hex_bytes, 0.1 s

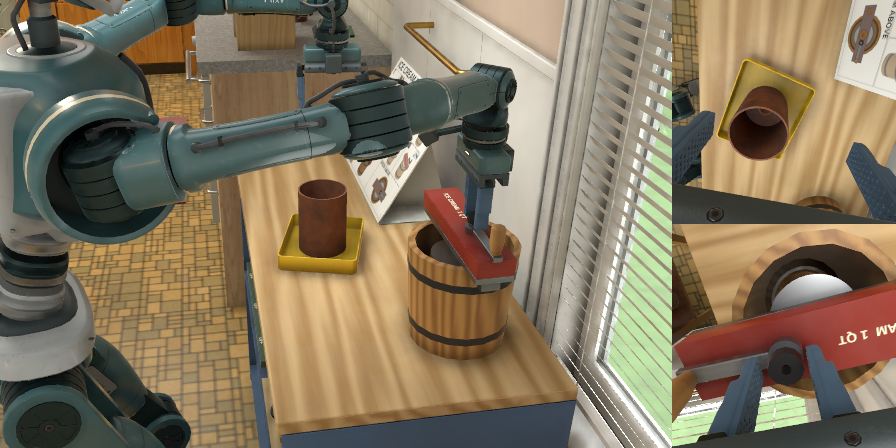R 225 536 1063, 0 100 0, -17 0 98, 37. L -5 496 1476, 0 100 0, 100 0 8, 110. Base. Camera 786, 0 46 89, 100 -1 0

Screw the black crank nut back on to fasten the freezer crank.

7FF7FD7FC8027FD54BA9C80080080080080080000E800800800
